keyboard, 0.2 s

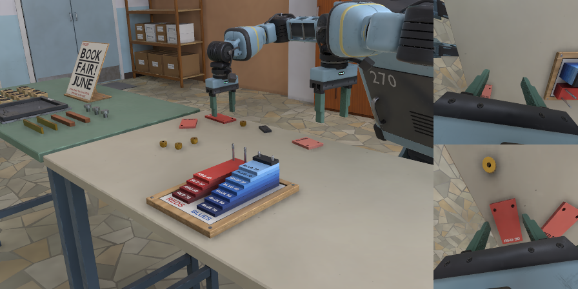R 5 399 1480, 0 100 1, -80 1 -60, 69. L 273 299 1027, 0 100 0, -87 0 -50, 69. Base. Camera 434, -2 33 94, 100 5 0

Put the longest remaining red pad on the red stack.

R> a1 f10
